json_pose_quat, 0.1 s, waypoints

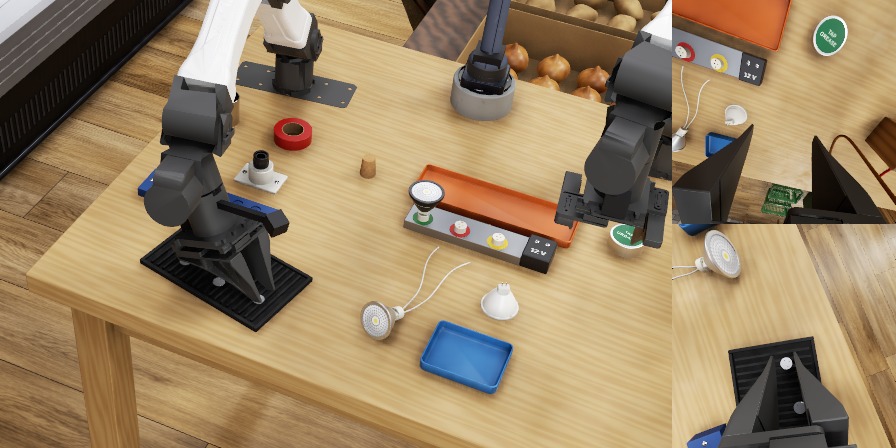R 548 -184 31, 15 39 -91, 95 -32 3, 25. L 389 216 125, 7 -2 -100, 1 100 -2, 75. Camera 1507 140 1054, -72 -18 -67, -28 96 6
{"right": {"position": [0.548, -0.184, 0.031], "rotation": [0.115, -0.791, -0.574, -0.180], "gripper": 0.025}, "left": {"position": [0.389, 0.216, 0.125], "rotation": [0.035, 0.004, 0.999, -0.008], "gripper": 0.075}}

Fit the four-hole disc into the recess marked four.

{"right": {"position": [0.547, -0.186, 0.025], "rotation": [0.115, -0.791, -0.575, -0.177]}}
